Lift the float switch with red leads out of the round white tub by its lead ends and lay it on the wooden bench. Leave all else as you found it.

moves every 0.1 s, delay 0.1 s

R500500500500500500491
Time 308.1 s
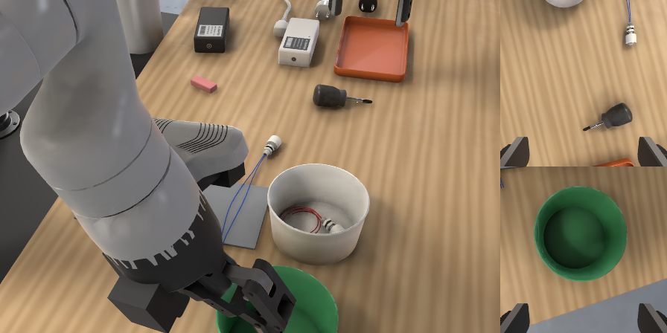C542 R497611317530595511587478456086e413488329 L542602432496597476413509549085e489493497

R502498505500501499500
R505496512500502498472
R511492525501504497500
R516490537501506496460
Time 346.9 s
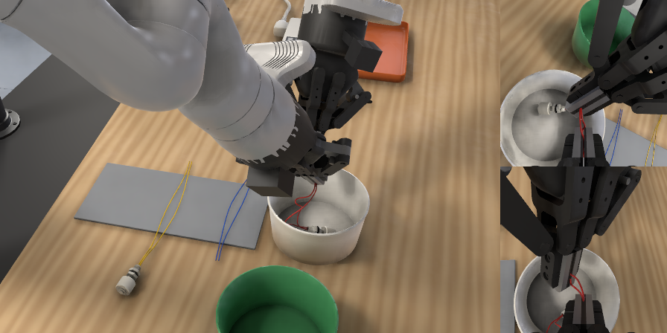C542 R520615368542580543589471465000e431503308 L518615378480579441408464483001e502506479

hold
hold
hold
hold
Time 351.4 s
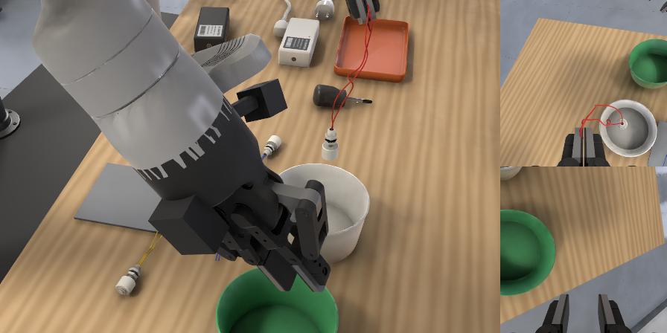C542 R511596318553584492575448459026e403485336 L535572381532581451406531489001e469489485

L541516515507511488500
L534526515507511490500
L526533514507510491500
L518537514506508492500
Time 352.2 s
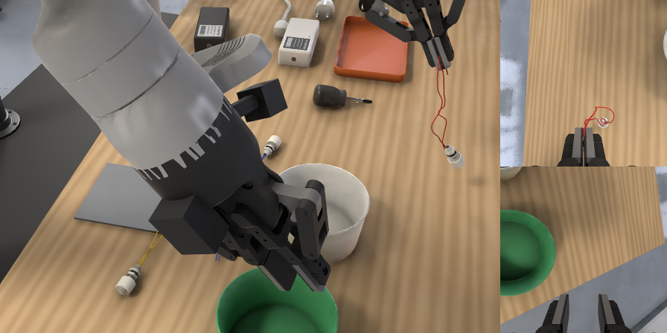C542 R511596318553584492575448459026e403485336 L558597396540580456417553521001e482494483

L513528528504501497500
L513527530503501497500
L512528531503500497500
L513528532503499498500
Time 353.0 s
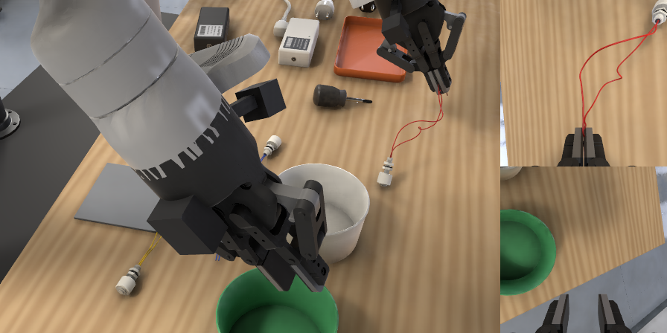C542 R511596318553584492575448459026e403485336 L569621421546581464422556528001e492498485

L511525527503499498500
L510522523502499498500
L508518519502499498500
L505512512
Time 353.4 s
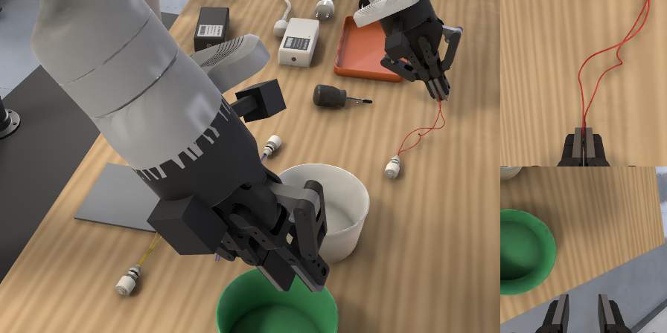C542 R511596318553584492575448459026e403485336 L574633433549581468423557529001e499502484

L503507507
hold
hold
hold
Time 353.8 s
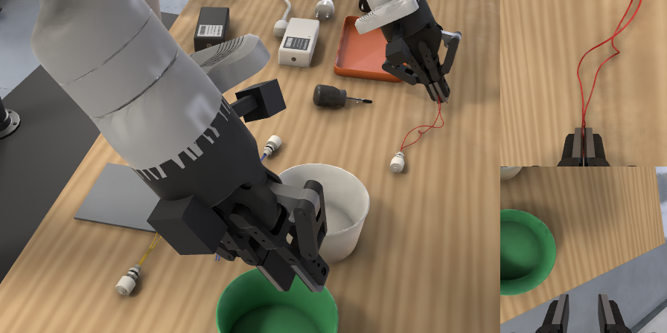C542 R511596318553584492575448459026e403485336 L575636437550581469424558530001e501504483

L500500500
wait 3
L500499500
hold
hold
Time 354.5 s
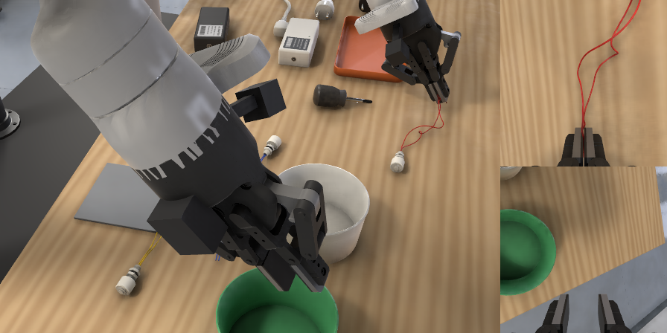C542 R511596318553584492575448459026e403485336 L575636436550581469424558530001e501504483

hold
L501500500500500500529
hold
hold
hold
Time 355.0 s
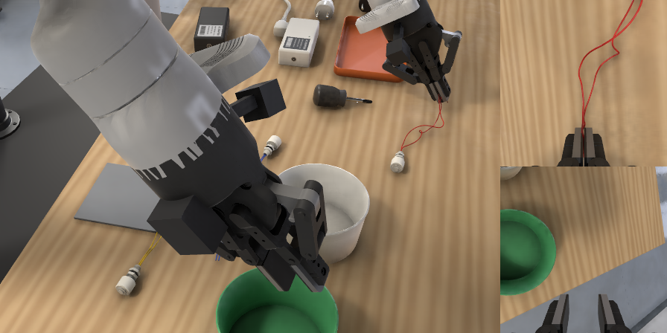C542 R511596318553584492575448459026e403485336 L575636437550581469424558530004e501504483

hold
hold
L499499500
L498494501
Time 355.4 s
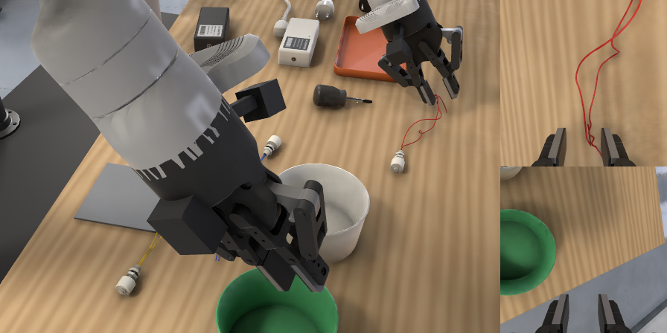C542 R511596318553584492575448459026e403485336 L575636437550581469424558530030e501504483

L497487502
L495477503
L493469504
L494463503
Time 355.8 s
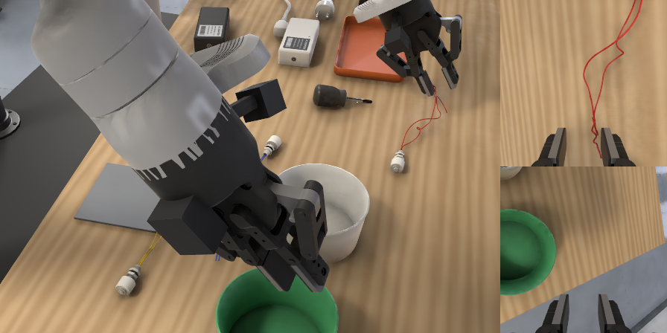C542 R511596318553584492575448459026e403485336 L573628438550581469424558530030e494498489

L496462503
L497461502e478485518
L499464501e479488515
L499474499e487493511
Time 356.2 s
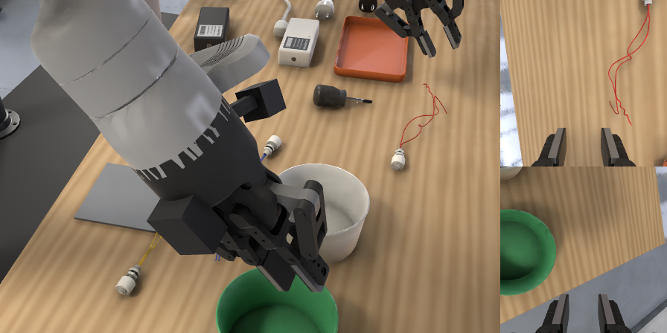C542 R511596318553584492575448459026e403485336 L572611439550581469424558530030e484491497

L500484499e493496507
L500493500e497498504
L500497500e499500501
hold
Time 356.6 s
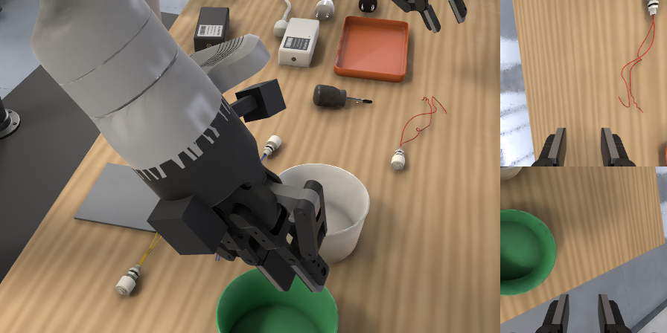C542 R511596318553584492575448459026e403485336 L571605439550581469424558530030e482490499

hold
hold
hold
hold
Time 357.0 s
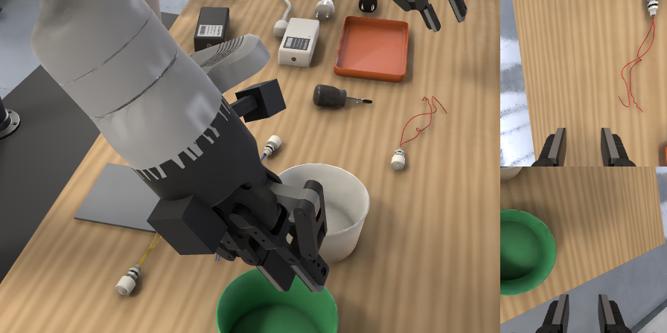C542 R511596318553584492575448459026e403485336 L571605439550581469424558530030e482490499

hold
hold
hold
hold
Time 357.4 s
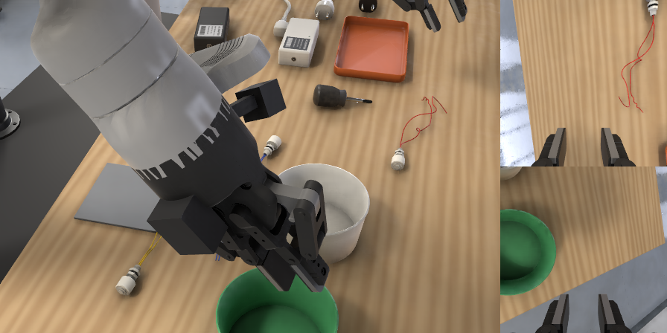C542 R511596318553584492575448459026e403485336 L571605439550581469424558530030e482490499

done
